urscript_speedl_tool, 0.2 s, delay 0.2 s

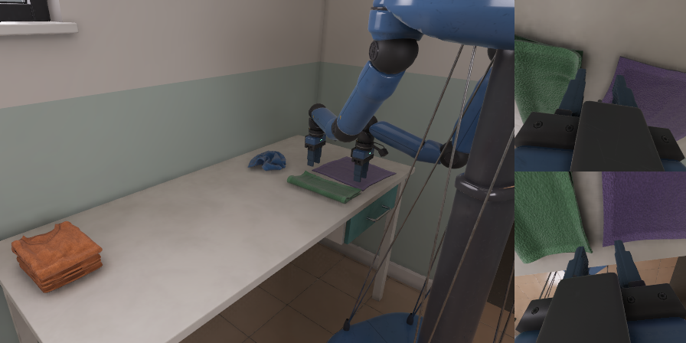R 430 621 1390, 1 100 0, 65 -1 76, 40. L 263 621 1544, 0 100 0, 65 0 76, 41. Base. Camera 1484, 1 40 92, 100 -2 0

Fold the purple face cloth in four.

speedl(in_tool([0.000, 0.003, 0.001, 0.00, 0.00, 0.00]), a=5) # right
rq_move(146) # right
speedl(in_tool([0.000, 0.002, 0.000, 0.00, 0.00, 0.00]), a=5) # left
rq_move(144) # left
set_base([0.046, -0.090, -0.01])
